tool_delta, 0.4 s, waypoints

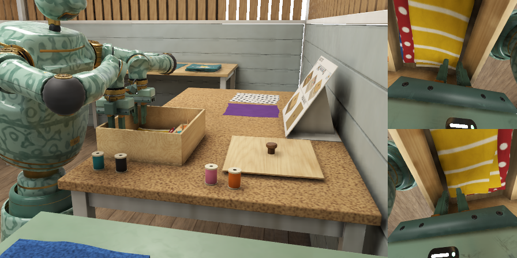R -245 344 1076, 1 100 -1, 97 -1 -25, 20. L -199 342 1248, 0 100 0, -97 0 25, 20. Base. Camera 1202, 0 29 96, 100 0 0

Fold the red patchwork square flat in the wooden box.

R498523482500500500512 L500480465500500500514 B500500500
